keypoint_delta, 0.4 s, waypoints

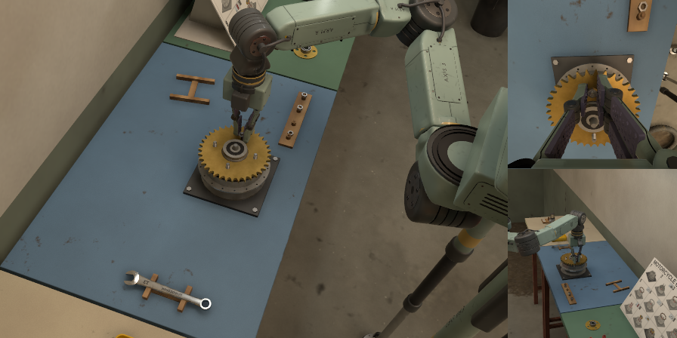R 41 796 728, 0 100 0, 94 0 -34, 12. Base. Camera 903, 6 79 61, 100 -8 0

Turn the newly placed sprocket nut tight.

R497500500485500482517500519 B500500500
